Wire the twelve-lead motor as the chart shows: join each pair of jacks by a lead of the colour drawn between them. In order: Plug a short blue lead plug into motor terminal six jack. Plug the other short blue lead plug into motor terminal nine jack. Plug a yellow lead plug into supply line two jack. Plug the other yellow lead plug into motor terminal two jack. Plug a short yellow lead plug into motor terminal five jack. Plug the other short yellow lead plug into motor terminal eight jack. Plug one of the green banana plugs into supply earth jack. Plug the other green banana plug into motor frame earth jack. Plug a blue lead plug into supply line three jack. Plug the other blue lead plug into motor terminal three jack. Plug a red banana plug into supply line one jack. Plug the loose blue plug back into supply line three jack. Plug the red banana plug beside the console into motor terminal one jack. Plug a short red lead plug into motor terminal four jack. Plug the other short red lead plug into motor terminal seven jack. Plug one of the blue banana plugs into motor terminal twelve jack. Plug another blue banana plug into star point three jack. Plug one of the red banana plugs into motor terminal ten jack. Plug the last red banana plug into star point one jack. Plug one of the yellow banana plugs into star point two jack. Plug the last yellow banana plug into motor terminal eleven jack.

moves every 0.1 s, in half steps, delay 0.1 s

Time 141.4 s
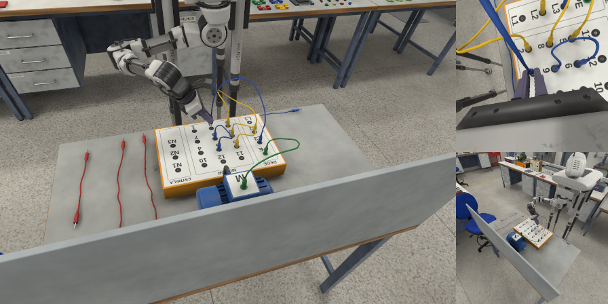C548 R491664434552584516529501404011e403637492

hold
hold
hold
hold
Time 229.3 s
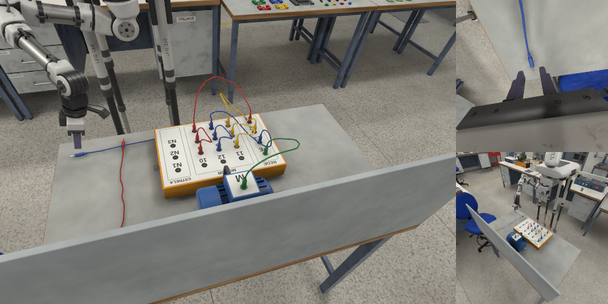C548 R379675409469594488537500407030e330591470

R507512507480500556500
R504522504481500555500e587494406
R499532501484500541500e574504424
R496534499490500524500
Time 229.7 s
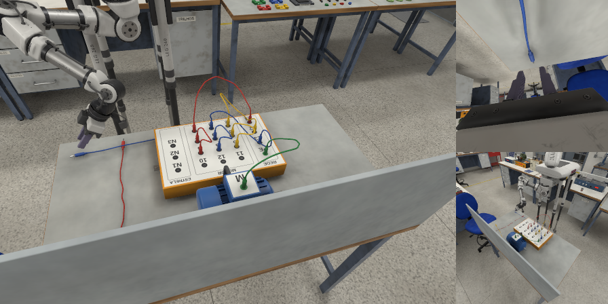C548 R380676410436573475537500407030e342591454

R496526501496500510500
hold
R500502500
hold
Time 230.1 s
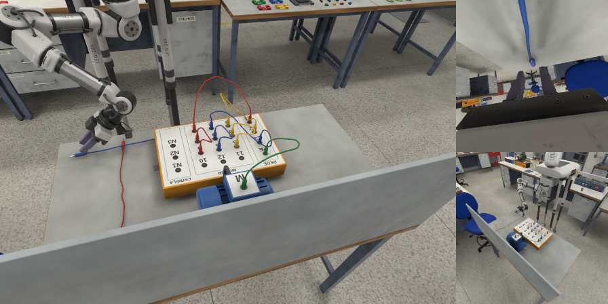C548 R380681410429564471537499407030e348593447

hold
R490514493503502500494
R483528486
R480536486
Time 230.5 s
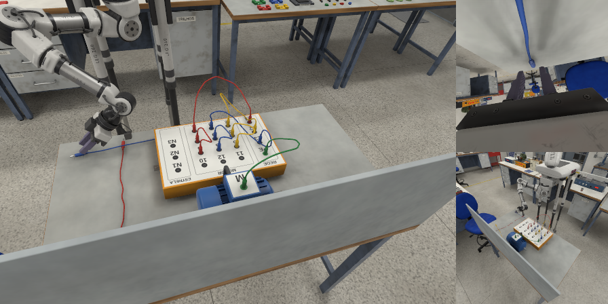C548 R379682409428564473536500407030e348594447

R486532491
R492518497
hold
hold
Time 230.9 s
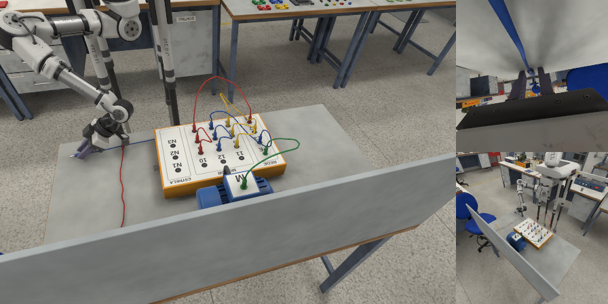C548 R376687408428564473536500407025e348597446

R499504501500500500475
hold
hold
hold
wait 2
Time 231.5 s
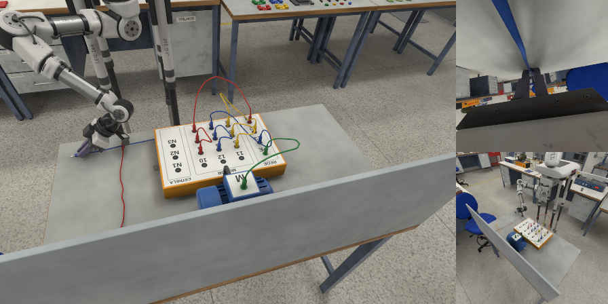C548 R376687408428564472536500407011e348597446

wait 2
R501476496
R503446489501500499500
R510414468501498496500e501440521
R516400445503498492500e507436521
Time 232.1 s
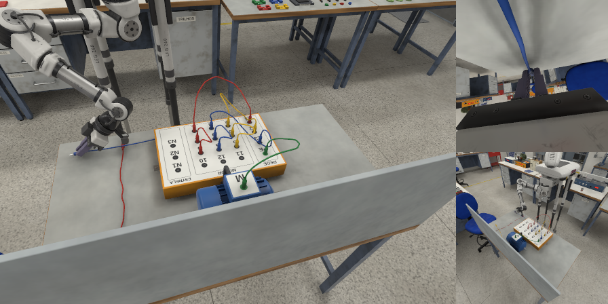C548 R377682407428564473536500407011e347594448

R526398421506496489500e514444514
R529404410506496486500e511468506
R533410403506496483500e506500494
R531414400506494480500e507512487
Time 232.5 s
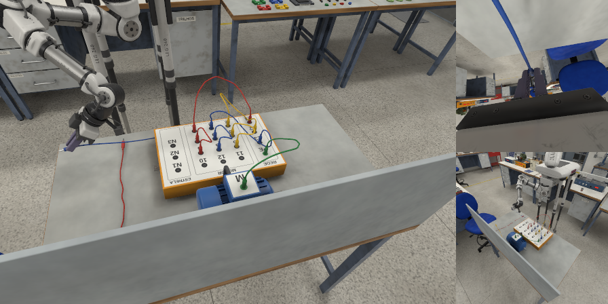C548 R381663393434570474538501407011e349584451

R531416400509494477500e519506482
R531414400510494476500e531494478
R531414400510492476500e541496471
R531416400510492473500e550500465
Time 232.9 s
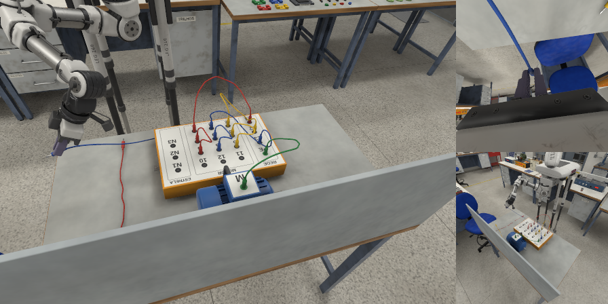C548 R388646373446581477541501409011e353585447

R531416400512492472500e564502460
R532418401512492472500e582504453
R542430414512492475500e597506450
R552442430512494475500e612506452
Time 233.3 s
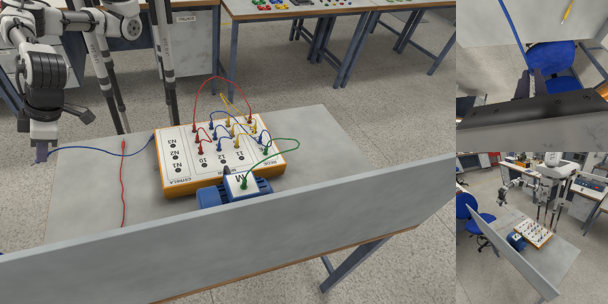C548 R394628353464592483546501411011e366585439

R570460454512494475500e609508460
R592482485514492472500e594508473
R606504517517492472500e557508486
R606520539519492470500e516512493
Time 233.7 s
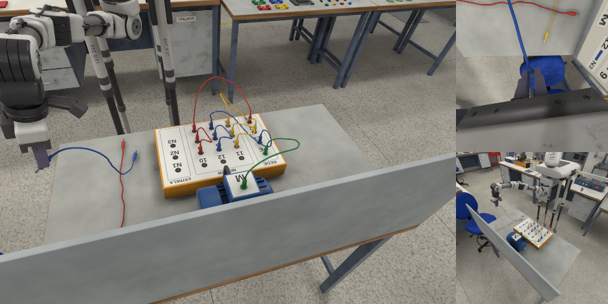C548 R408620344483598490550500413011e387587431

R601530552519492470500e489520494
R599534555520492469500e484528496
R597536556520492469500
R600536556520492469500
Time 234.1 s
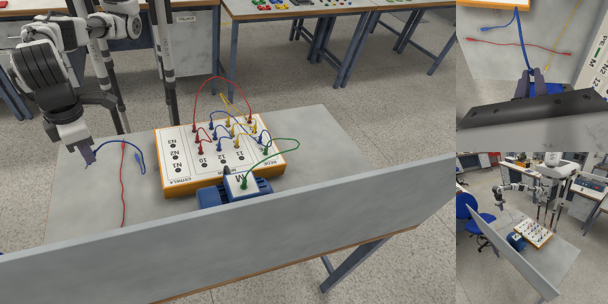C548 R429625353503600502555501417011e388590430

R600536556520492472500
R600536556520492472500e503542489
R600538556519494473500e506540489
R600538556520494475500e513544490
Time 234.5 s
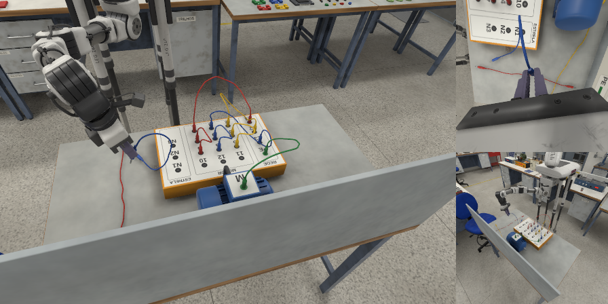C548 R449632364521596517560501420011e387598428

R601540555519494476500e516550490
R601540555517494478500e520552489
R604540555516494479500e526548492
R603542556516494482500e533548493
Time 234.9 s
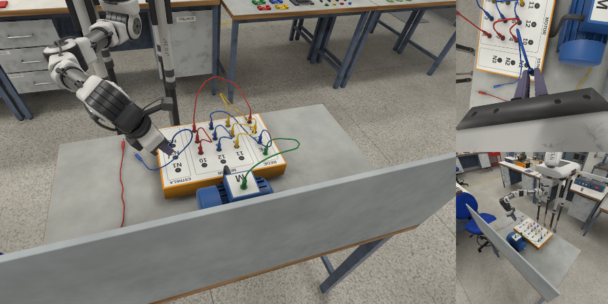C548 R469640375536589530563501423011e390608426

R604546555514496483500e540556492
R601548555513496485500
R591554550510496487500
R575558539507498490500
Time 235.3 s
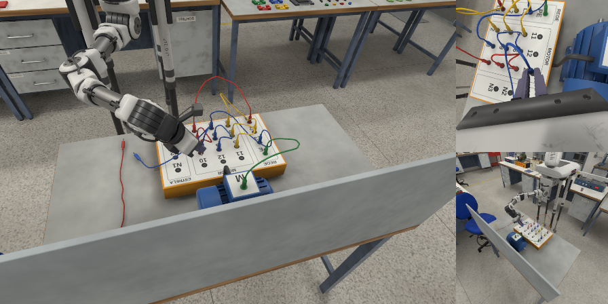C548 R490650387544580540566501425011e398618424

R551558526506500494500
R528554514503500497500
R511540506
hold
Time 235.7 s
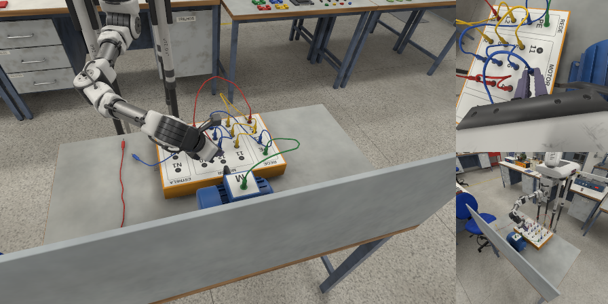C548 R501661393548576544567501426011e403627425

hold
hold
hold
hold
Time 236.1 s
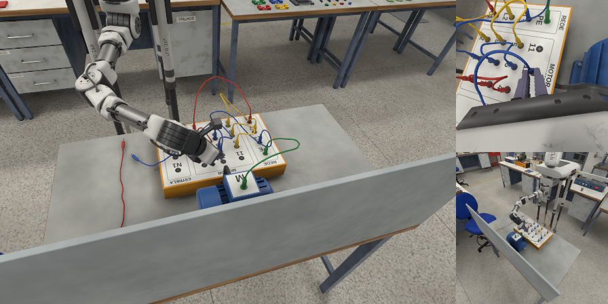C548 R501663393548576543567500426011e403629425

hold
R501502501
R504504504e497494500
R507506507
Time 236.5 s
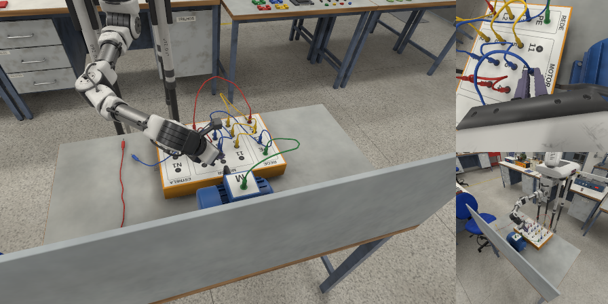C548 R502664393548576543567500426011e403629425

R507506507
R507508507
R506510506
R503510503
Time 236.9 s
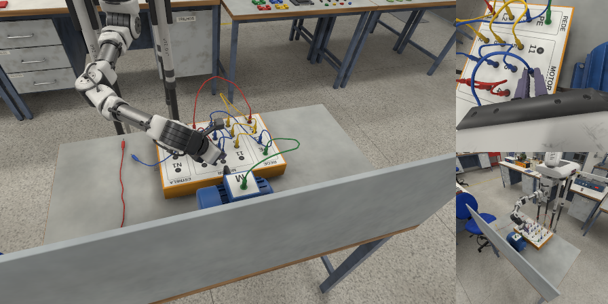C548 R503665395548576544567500426011e403629425

R501512501
R500512500
R500514500
R499514499500500500500
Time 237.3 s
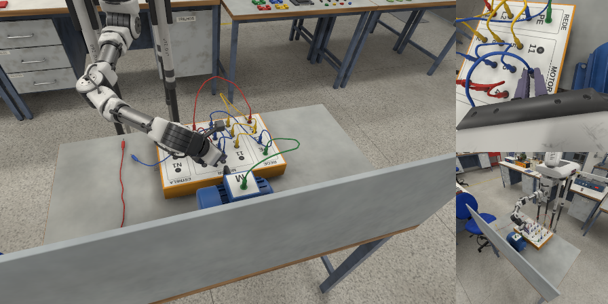C548 R503667395548576544567500426011e403630425

R499514499
R499516499
R499520499
R499518499
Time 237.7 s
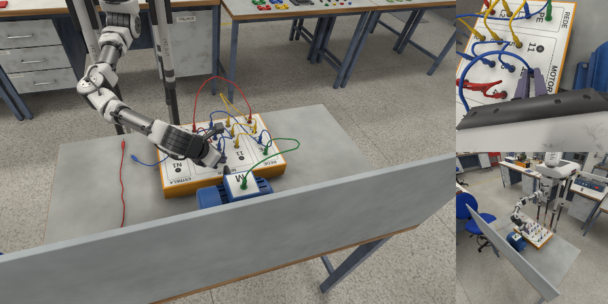C548 R503669395548576544567500426011e403632425

R497518500
R499524499
R499526499
R499530499
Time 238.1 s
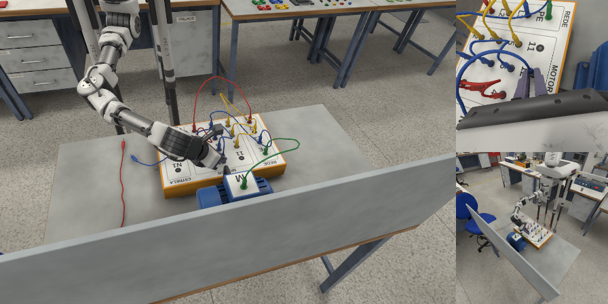C548 R503670395549575544567499426011e403633425

R497534500
R501502499500500500500
R499496499500500503500
hold
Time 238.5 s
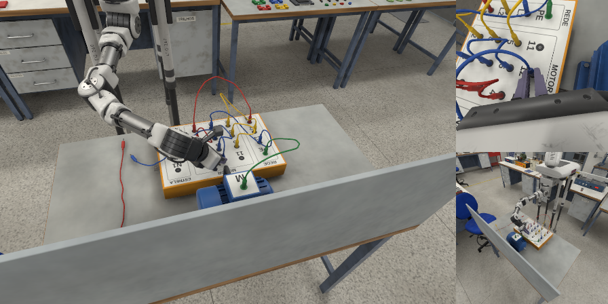C548 R504671395549575544567500426011e403634426

hold
R499496499
hold
R497496500499500501500
hold
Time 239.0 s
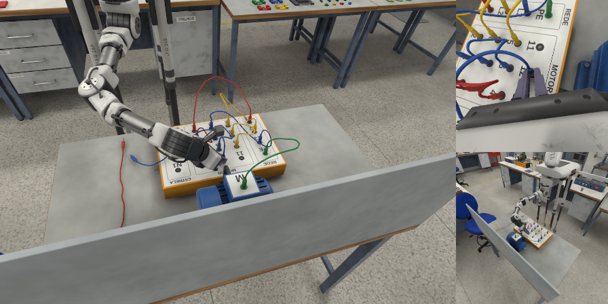C548 R504671395549575544567500426011e403633425

hold
hold
R500500500
hold
hold
hold
R500500500500500500519
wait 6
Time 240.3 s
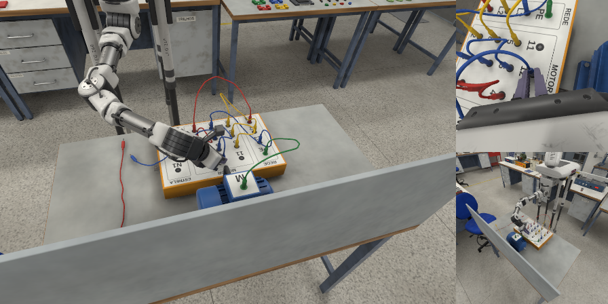C548 R504671395548576544567500426011e403633425

hold
hold
hold
R499498501500504500500
R497492500501516501500
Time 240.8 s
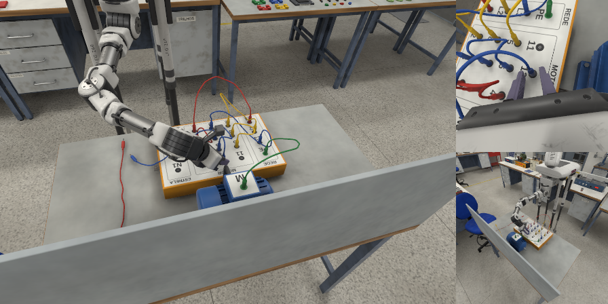C548 R504671395548576544567500426030e404633425

R497490500501528501500
R499490499500534500500
R500492500500536500500
R500494500500536500500e452498505
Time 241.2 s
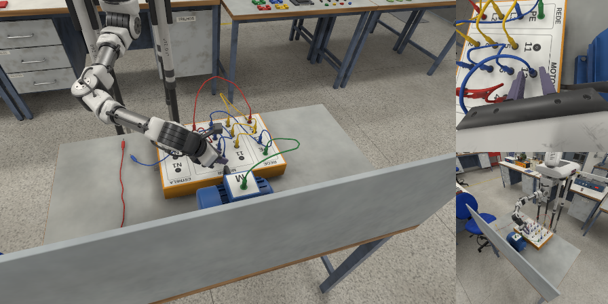C548 R503670395554576535554500416030e397634426

R500494500500534500500
R499494499500534500500
R500494500501534499500
R500494500501534499500
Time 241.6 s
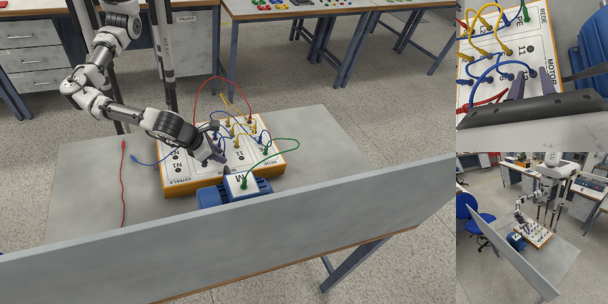C548 R503669395561576521532500405030e388634427

R500492500500530500500e470482504
R500494500500518500500
hold
R500502500
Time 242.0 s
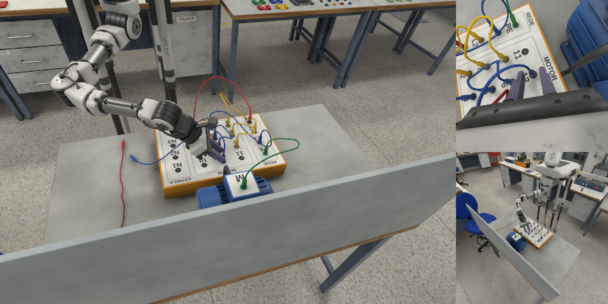C548 R503667395564576508513500401030e383631428

R500502500500500500500
hold
hold
R493484499
R480460497
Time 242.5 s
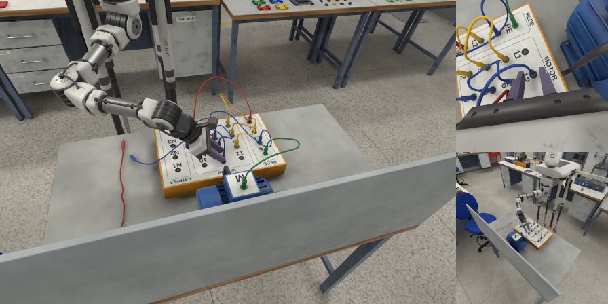C548 R503668395565576508513500401030e383632428

R465428495
R453404495500502503500e469446503
R441402499500510511500e465422504
R428416501498522524500
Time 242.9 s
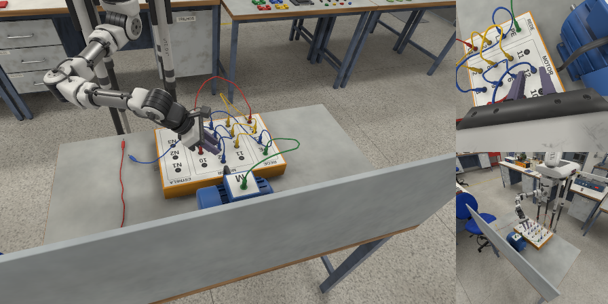C548 R497655394564576508512500401030e378626428

R424442505500530534500
R422462506502536540500
R426480508505538542500
R432488508508540543500e504414513
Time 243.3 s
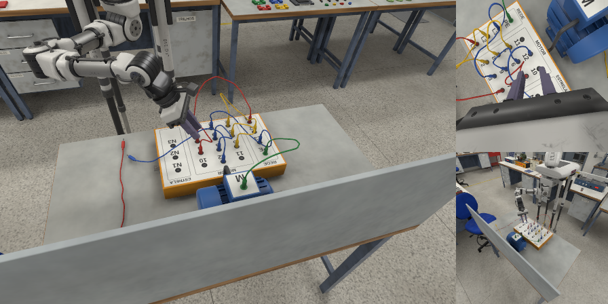C548 R482642395548588497493500400030e371608431

R435494508511540543500e515422510
R436498509514538543500e523432509
R438500508518538541500e530448505
R442500507519540540500e535458502
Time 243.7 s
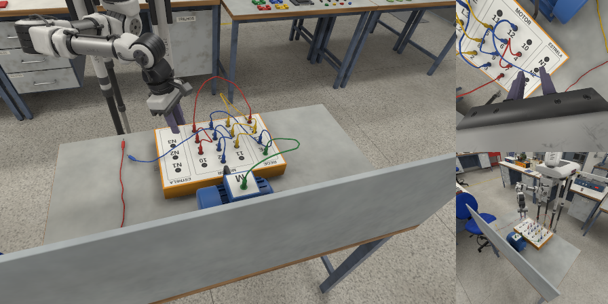C548 R469640396519598493465500406030e373592433

R442500507524540538500e534470500
R441502508525540537500e531480497
R439502507528540534500e527488496
R439504507529538533500
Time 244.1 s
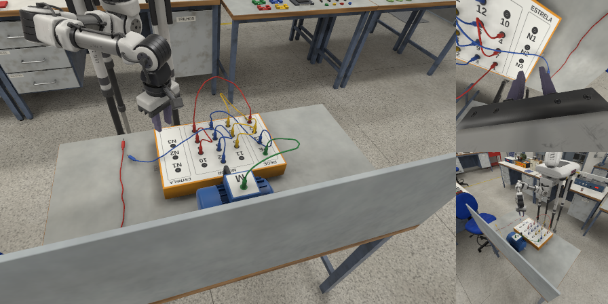C548 R457640398492599506441500420030e379586433

R438508508531538531500
R436510509534538529500
R432518511534540526500
R431528509537540523500e493526493
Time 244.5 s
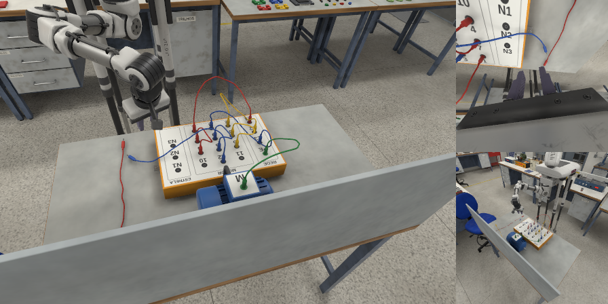C548 R444641399476592531421500439030e383587432

R436550512537538520500e493528493
R450574512535534516500e497540489
R466600514525524512500e496552487
R480614511514514506500e502540490
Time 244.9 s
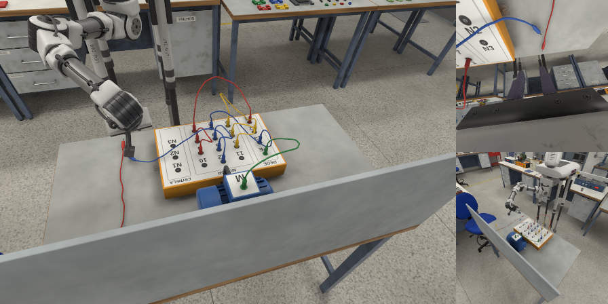C548 R432650401476577559408500462030e381593430

R490612513e503534492
R491600511e501532493
R494582508
R494562506
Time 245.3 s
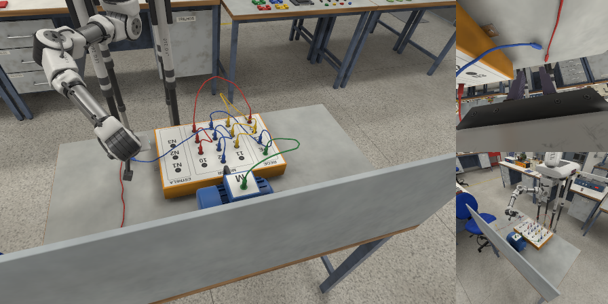C548 R428672404477573565405500468030e382601428

R497536503
hold
hold
hold
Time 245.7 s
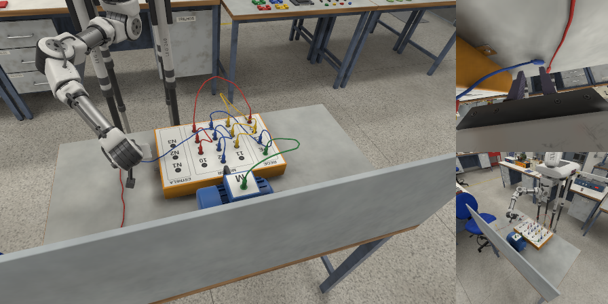C548 R427680405478573565405500468030e381606428

hold
R490504501501488496494
R480512505502476490500
R476518507504468487500
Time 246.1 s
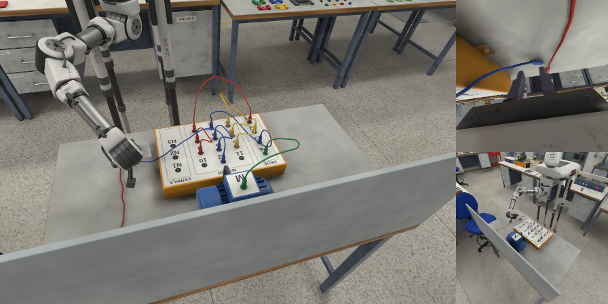C548 R426681405476573564407502463030e381606428

R480522505504470487500e494508500
R489526506503480492500e499510499
R493528504e501506499
R497520503e501508499
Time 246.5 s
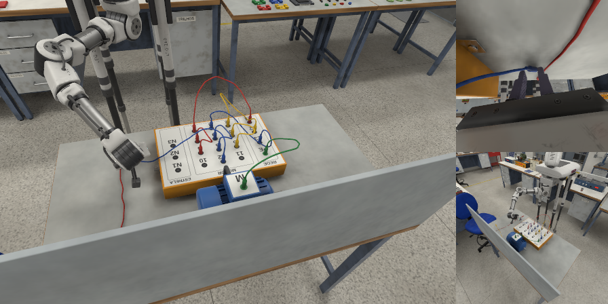C548 R423685406470573561415509448024e379608428

hold
hold
R500500500500500500476
hold
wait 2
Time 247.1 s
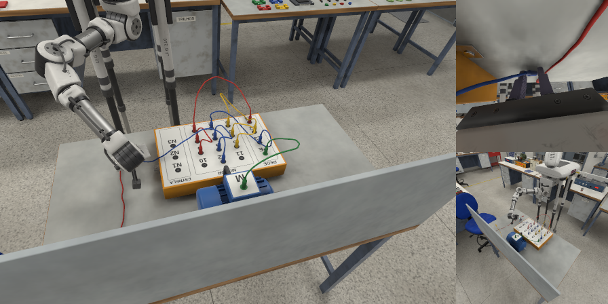C548 R423687406470573561415509448024e379609428

hold
hold
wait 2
R504476499
R511450500499498499500
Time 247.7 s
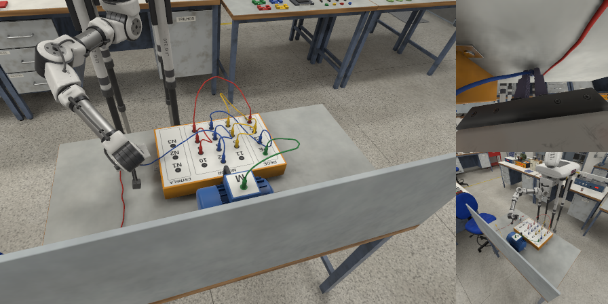C548 R423687406470573561415509448011e379609428

R531428500485494490500
R549424505470490481500e481426518
R558430505459486473500
R557446506456484470500
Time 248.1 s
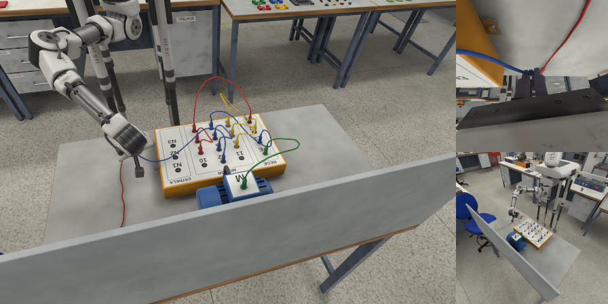C548 R428675406473581552418509444011e377599430

R551458506455482466500
R548464506455482466500e435488533
R544468507455484463500e430500535
R542472509457486461500e433500538
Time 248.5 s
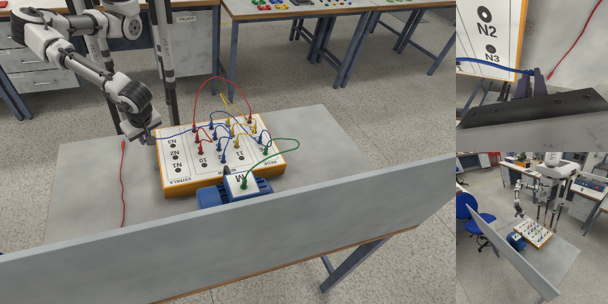C548 R439666408488597522428507431011e367590437

R542474509458486460500e440494539
R542476509459486461500
R544480507461486460500
R548484506462486459500
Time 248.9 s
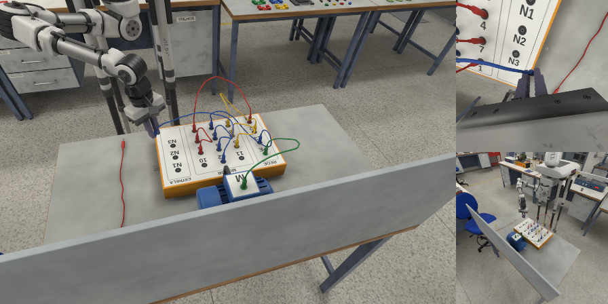C548 R447661409514599493437503423011e354589444

R554496506466488460500
R554508506471490464500e473540510
R538526505482492476500
R520534503492496489500
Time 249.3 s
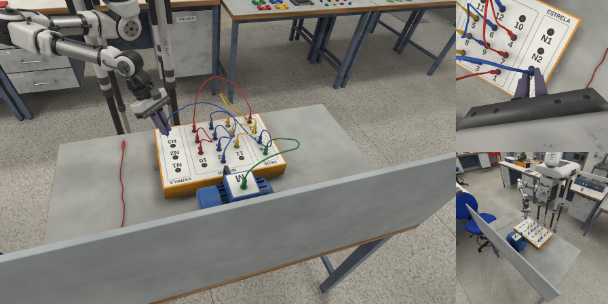C548 R458660411541587473445501417011e346597448

R506526500
R501512499
R500502500500500500500
R500500500
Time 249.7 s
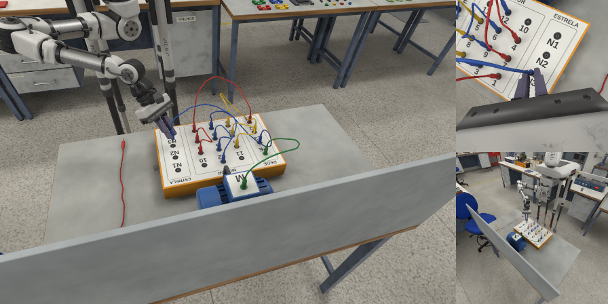C548 R460664411546584471446500416011e345601447

hold
hold
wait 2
R499504499497500500500
R496508496
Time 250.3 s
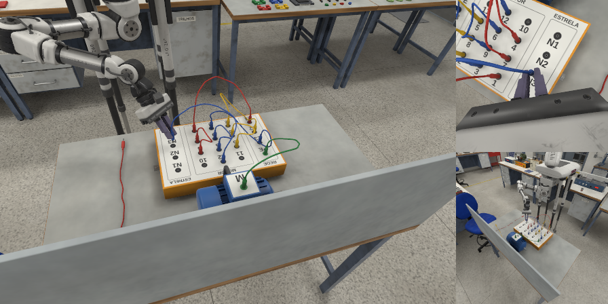C548 R460664411546584471446500416011e345601447

R496512496
R496512496
R499512499
R499512499
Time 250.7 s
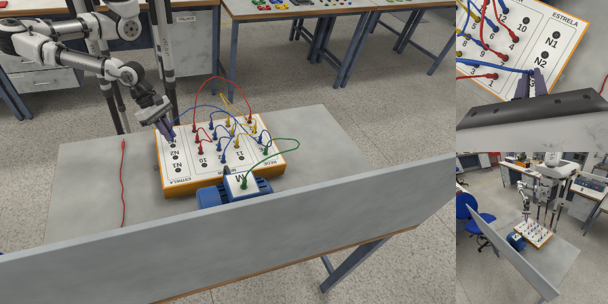C548 R460666411546584470446499416011e345602447

R500512500
R500512500
R500514500
R499514499
